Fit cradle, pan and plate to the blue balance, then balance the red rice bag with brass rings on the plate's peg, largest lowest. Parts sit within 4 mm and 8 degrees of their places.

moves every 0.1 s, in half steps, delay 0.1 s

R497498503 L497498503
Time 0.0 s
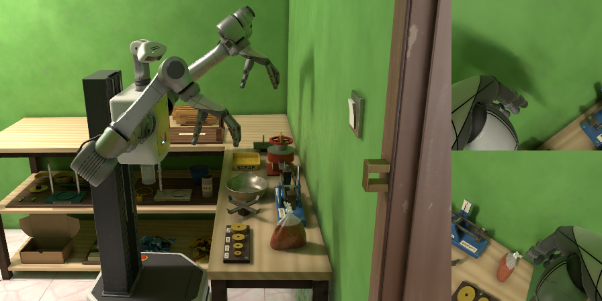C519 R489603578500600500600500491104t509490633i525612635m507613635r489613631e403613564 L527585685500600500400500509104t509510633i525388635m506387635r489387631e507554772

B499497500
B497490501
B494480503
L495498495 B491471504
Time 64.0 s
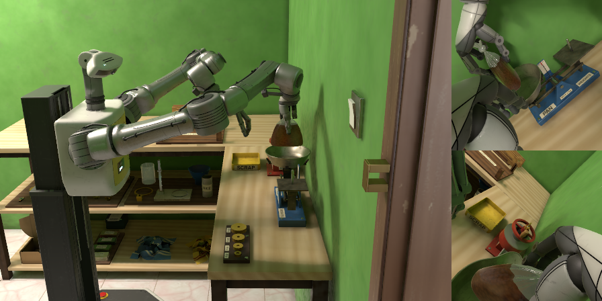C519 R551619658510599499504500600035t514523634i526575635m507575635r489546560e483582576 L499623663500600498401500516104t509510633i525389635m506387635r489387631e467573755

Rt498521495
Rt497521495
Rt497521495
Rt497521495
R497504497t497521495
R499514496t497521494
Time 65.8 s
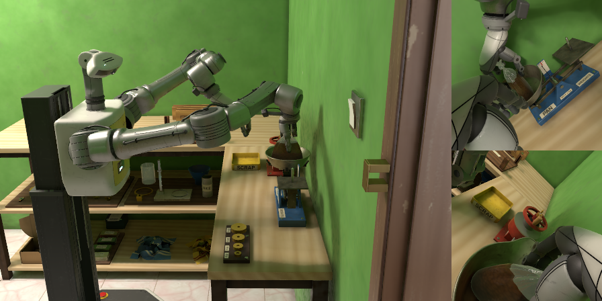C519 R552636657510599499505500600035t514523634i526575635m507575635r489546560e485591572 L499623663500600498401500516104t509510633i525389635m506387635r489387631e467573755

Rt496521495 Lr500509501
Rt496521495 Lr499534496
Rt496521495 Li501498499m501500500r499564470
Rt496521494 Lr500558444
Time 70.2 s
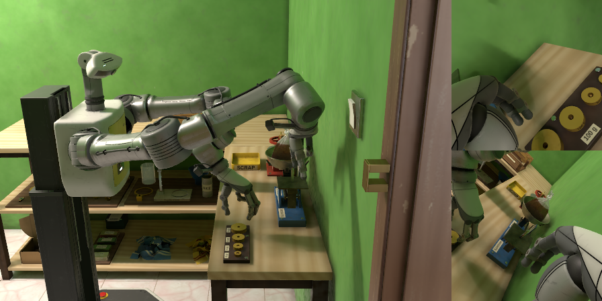C519 R547614546511599500505499600069t512508634i526593636m507593636r489543571e460585524 L505668589500600500405500530058t513486634i525412636m507411635r489457572e489599682

hold
hold
hold
hold
R498498508
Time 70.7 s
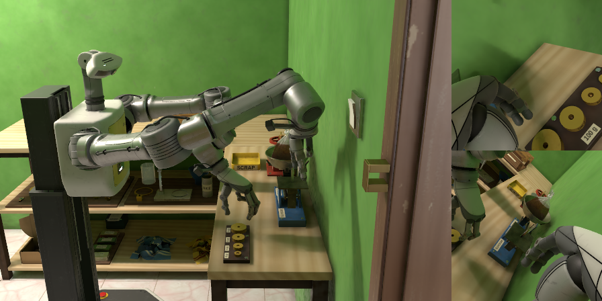C519 R547614546511599500505500600069t512508634i526593636m507593636r489543571e460585524 L505668589500600500405500530058t513486634i525412636m507411635r489457572e489599682

hold
hold
hold
L499506502
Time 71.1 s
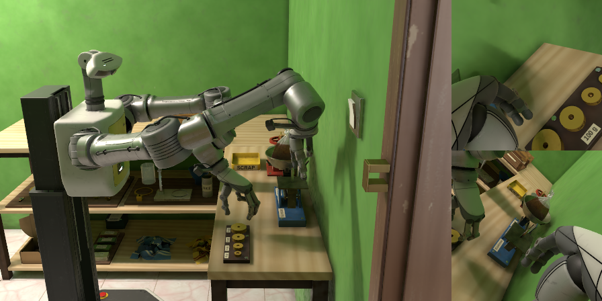C519 R547614547511599500505500600069t512508634i526593636m507593636r489543571e460585524 L505668589500600500405500530058t513486634i525412636m507411635r489457572e489599682

L500516500
L500526500
L500532500
L498532499
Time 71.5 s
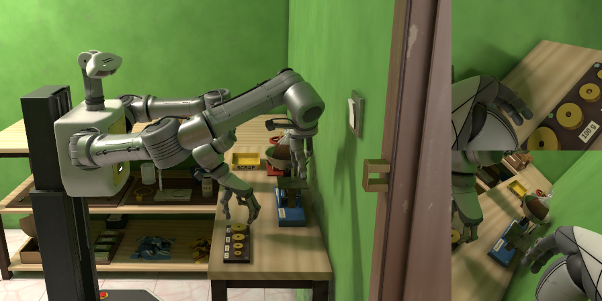C519 R547614547511599500505500600069t512508634i526593636m507593636r489543571e460585524 L506674589500600500405500530058t513486634i525412636m507411635r489457572e489602681

L496526499
L498520501
L499514504
L499508504
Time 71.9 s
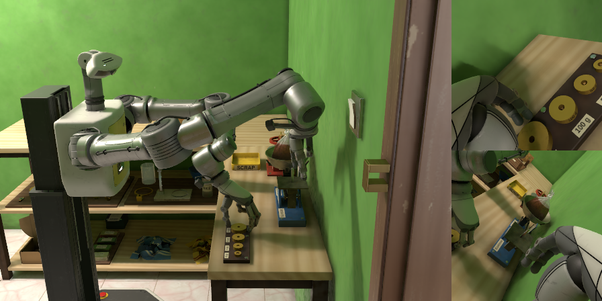C519 R547614547511599500505500600069t512508634i526593636m507593636r489543571e460585524 L506679589500600500405500530058t513486634i525412636m507411635r489457572e489605681

hold
L498498501
hold
Lt500498500i500502500m500502500
Lt501495500i500505500m500505500
Li501500500
Lt501495500m500505500
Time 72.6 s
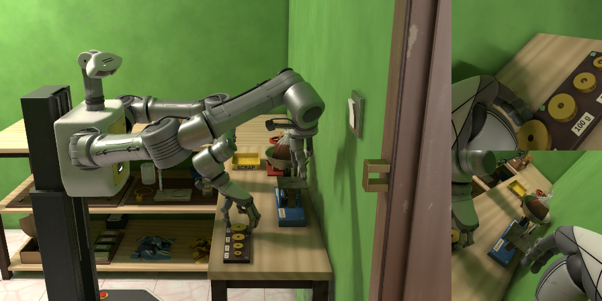C519 R547614547511599500505500600069t512508634i526593636m507593636r489543571e460585524 L506679589500600500405500530054t513484634i525412636m507414635r489457572e489605681

Lt501496500m500500499
Lt501496500
Lt500497500i499502500m500503499
Lt500491499i499506499m500506499r500499497
Lt501486498i499509499m500508499r500500497
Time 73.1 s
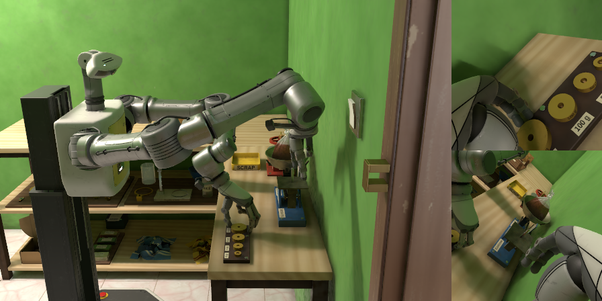C519 R547614547511599500505500600069t512508634i526593636m507593636r489543571e460585524 L506679589500600500405500530051t513481634i526412636m507416635r489457572e489605681

Lt501487498r500500497
Lt501488498i500506500m500505500r500500497
Lt501487498i500505500m500506499r500500497
Lt501485498i500506500m500507499r500500497
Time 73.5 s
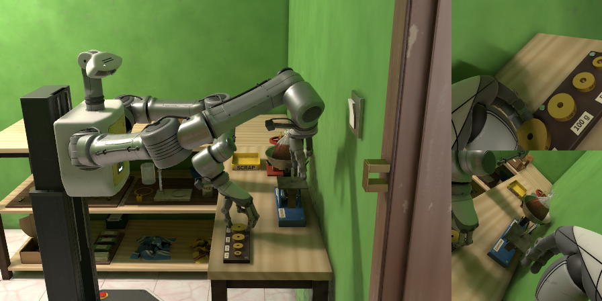C519 R547614547511599500505500600069t512508634i526593636m507593636r489543571e460585524 L506679589500600500405500530042t514478634i525419635m507420635r489457567e489605681

L499492502t501484497i499506499m500507498r500499497
L499482502t501483497m500507499r500499497
L503468503t501484497i499506499r500499497
L509452506t501484496m500508498r500499497
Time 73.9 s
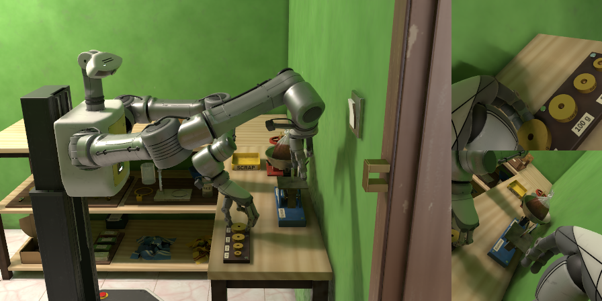C519 R547614547511599500505500600069t512508634i526593636m507593636r489543571e460585524 L506677589500600500405500530041t514477634i525419635m507420635r489456563e489603681

L521434514t501485497
L532418521t501485497r500499498
L541408525t501485497r500498499
L545406527t501485497
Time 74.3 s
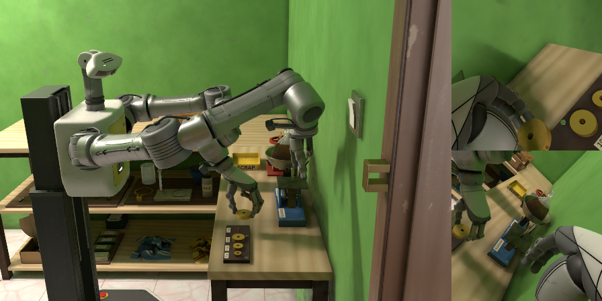C519 R547614547511599500505500600069t512508634i526593636m507593636r489543571e460585524 L513660592500600500405500530041t514477634i525418635m507420635r489454560e489594687

L545406527t501485497
L545406527t501485497
L549408528t501485497
L554416529t501485497
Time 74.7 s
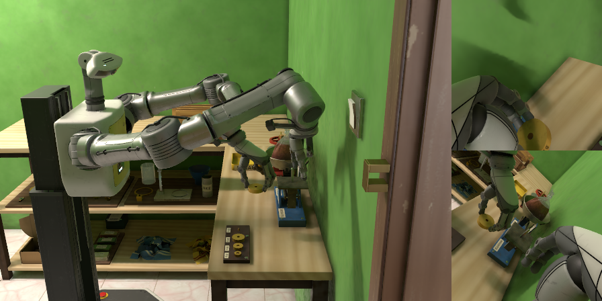C519 R547614547511599500505500600069t512508634i526593636m507593636r489543571e460585524 L524640598500600500405500530041t514477634i525418635m507420635r489453560e488585693

L566430532499500498500t501485497
L579446532t501485497
L583470531t501485497
L580490528t501485497
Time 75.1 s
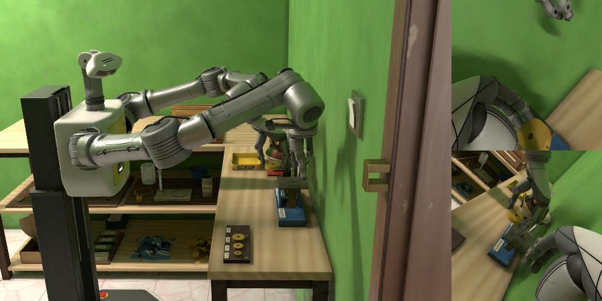C519 R547614547511599500505500600069t512508634i526593636m507593636r489543571e460585524 L540628604500600500405500530041t514477634i525418635m507420635r489453560e487583695

L559500520t501485497
L534502511t501485497
L513500506t501485497
Lt501485497
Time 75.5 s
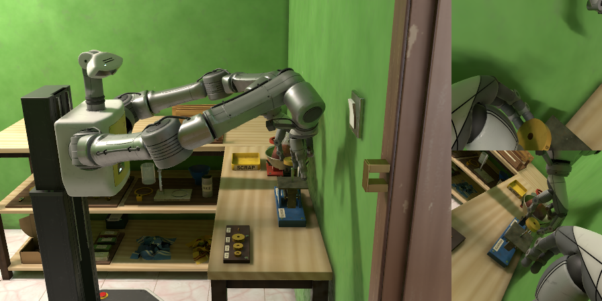C519 R547614547511599500505500600069t512508634i526593636m507593636r489543571e460585524 L550629607500600500405500530041t514477634i525418635m507420635r489453560e488585694

Lt500485497
Lt500485497
L498498501t500485497
L495508503t500485497
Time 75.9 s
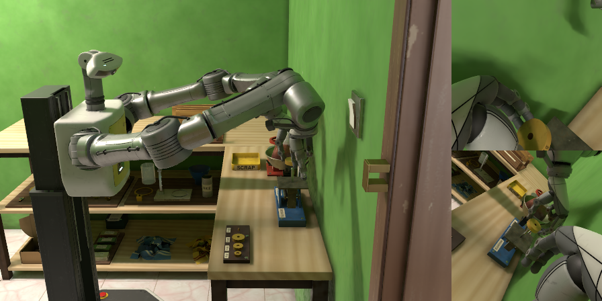C519 R547614547511599500505500600069t512508634i526593636m507593636r489543571e460585524 L550629607501600500405501530041t514477634i525418635m507420635r489453560e488585694

L495522505t500485497
L495534505t500485497m500509497
L495544503t500485497
L497546503t500485497
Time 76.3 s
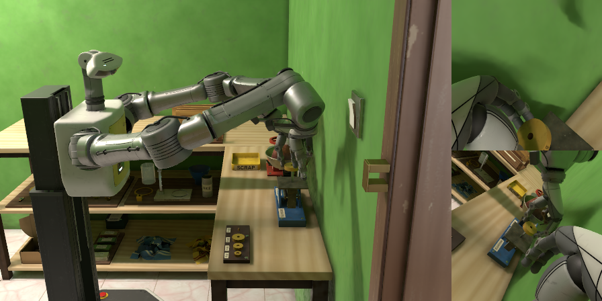C519 R547614547511599500505500600069t512508634i526593636m507593636r489543571e460585524 L549637607501600500405501530041t514477634i525418635m507420635r489453560e489589696

L497542503t500485497
L495534503t500485497
L495526503t500486497
L498512501t500486497
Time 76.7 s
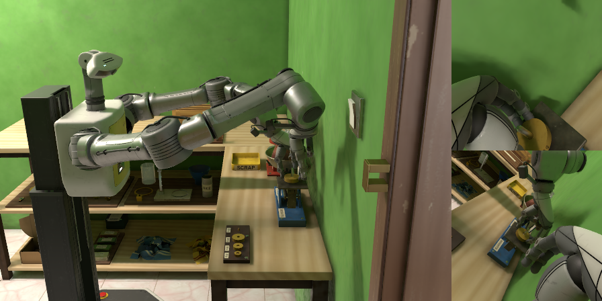C519 R547614547511599500505500600069t512508634i526593636m507593636r489543571e460585524 L549646607501600500405501530041t514477634i525418635m507420635r489453560e490593696

L498502501t500486497
Lt500485497
Lt500485497
Lt500489498i500505499m500507498
Lt500496500i500502500m500502500
Lt500501500i500499500m500499500
L495496503
L497492503t500501500i500499500m500499500
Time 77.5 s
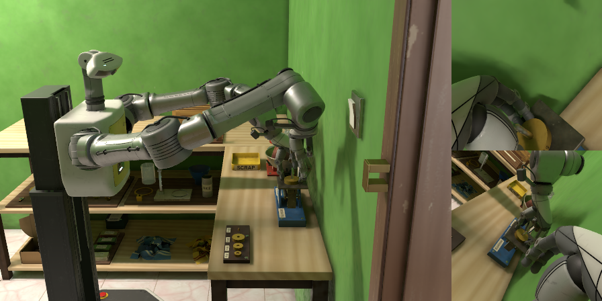C519 R547614547511599500505500600069t512508634i526593636m507593636r489543571e460585524 L549646607501600500405501530044t514478634i526417635m507418635r489453560e490593696

L498484501i500499500
L498474501t500503500i500497500m500498500
L497462503t499507500i500494500m500494500r500501503
L495452503t499507500i500495500r500503507
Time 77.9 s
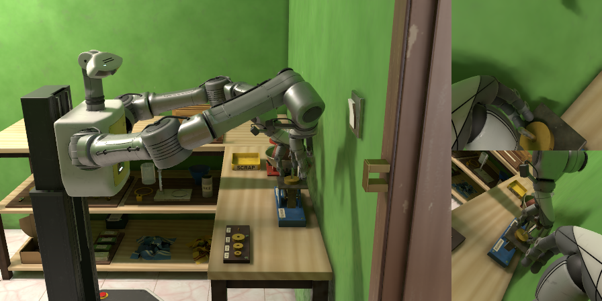C519 R547614547511599500505500600069t512508634i526593636m507593636r489543571e460585524 L549639607501600500405501530053t513483634i526412635m507414635r489454562e489590696

L489444495500502500500i500498500r500503507
L481444485500504500500r500502507
L477458479500504500500i500501500
L478478482r500500503e499502481
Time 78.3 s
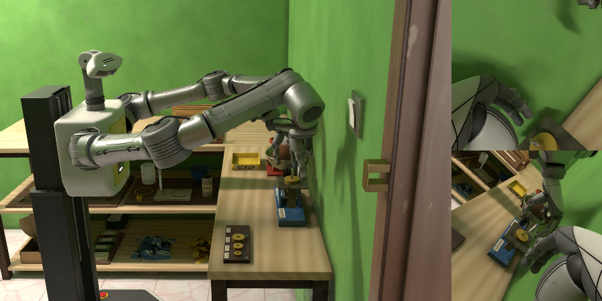C519 R547614547511599500505500600069t512508634i526593636m507593636r489543571e460585524 L546630604501600500405501532058t513486634i526411635m507412635r489457570e488585694

L486490490e499506487
hold
hold
hold
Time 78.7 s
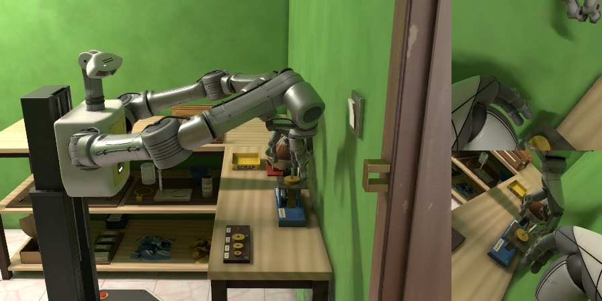C519 R547614547511599500505500600069t512508634i526593636m507593636r489543571e460585524 L545629603500600500405501532058t513486634i526412635m507412635r489456571e488585693

hold
Lt500503500i499496501m500505498
Lt498510501i496488502m499519488
Lt497518500i494484500m499534469
Lt497520499i494483498m500534455
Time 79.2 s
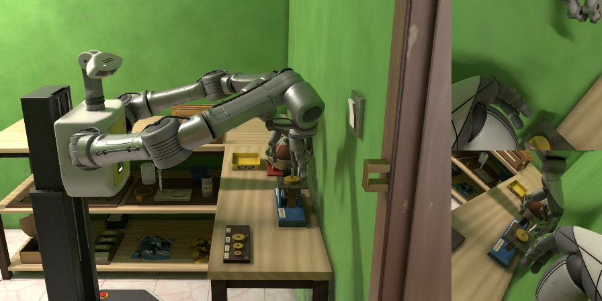C519 R547614547511599500505500600069t512508634i526593636m507593636r489543571e460585524 L545629603500600500405501532064t510500635i521398637m505441613r489456571e488585693

Lt498514498i494488497m502518462
Lm501507477
Li498497499m500501491
Lm500501496
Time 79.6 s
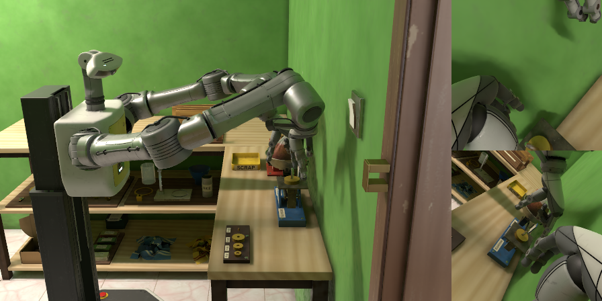C519 R547614547511599500505500600069t512508634i526593636m507593636r489543571e460585524 L545629603500600500405501532073t509510633i516388634m507453581r489456571e488585693

hold
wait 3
L491506495500502500500t501495501i500507502
L481516487t501492501i500511502
L467530470500504500500t502490500i500513501
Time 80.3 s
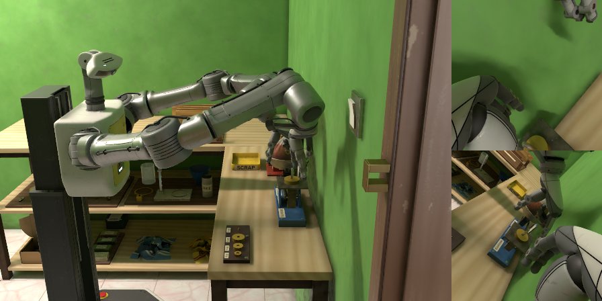C519 R547614547511599500505500600069t512508634i526593636m507593636r489543571e460585524 L543631601500600500406500533066t509505634i516394636m507453581r489456571e488586692

L454544456501508498500t502490500i500511500
L444554448499510498500t502490499i500509497
L438558444498510499500t502490496i500509494
L438560444498510499500t503490493i500510491
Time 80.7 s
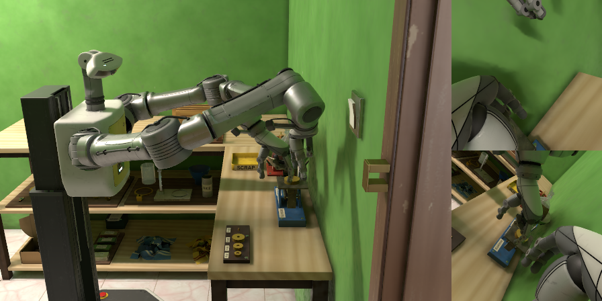C519 R547614547511599500505500600069t512508634i526593636m507593636r489543571e460585524 L532642590501600499408501539045t512492633i516409633m507453581r489456571e488590686

L438560444499510498500t503490490i500510490
L439560442501510498500t502490492i500509494
L439558442500510500500t501497496i500504497
L439560442498512499500t500499498i500503499
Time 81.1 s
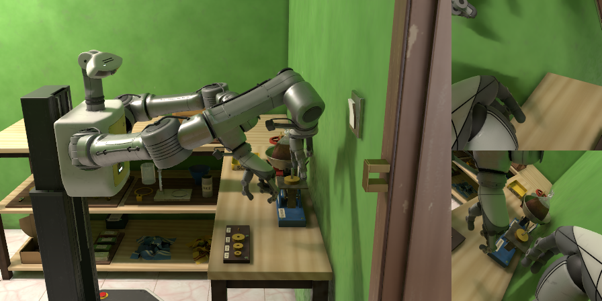C519 R547614547511599500505500600069t512508634i526593636m507593636r489543571e460585524 L519656576502600499411502546028t515480623i517420624m507453581r489456571e486596676

L440560445499512498500i500501500
L442556447499510498500t500499499i500501500
L448548453498508499500t500497500
L461534467t500499501i500501500e488534468
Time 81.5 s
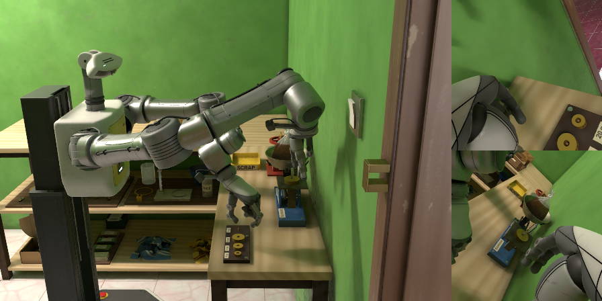C519 R547614547511599500505500600069t512508634i526593636m507593636r489543571e460585524 L506670563503600499415503553027t515480622i517421623m507453581r489456571e483602665

L477520479498502499500t500496500i501505499m500500498r500500499
L488508492t500498500i500501500m500500499r500500501
Lt500497499i500502499r500500501
Lt500499500i499497501m500500501
